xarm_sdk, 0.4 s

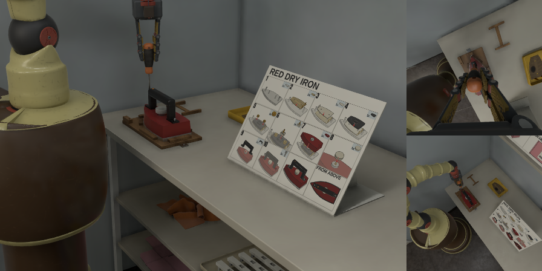R 471 82 245, 0 0 -100, 87 -50 0, 31. Base. Camera -667 -1412 701, 63 68 -37, 74 -68 1
arm.set_servo_cartesian([470.6, 82.4, 244.7, 179.8, -0.1, 60.1])
arm.set_gripper_position(197)
base.move(0.0, 0.0, 0.0)

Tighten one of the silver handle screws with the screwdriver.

arm.set_servo_cartesian([470.0, 85.2, 245.1, 179.9, 0.0, 114.4])
arm.set_gripper_position(139)
base.move(-0.1, 0.0, 0.0)
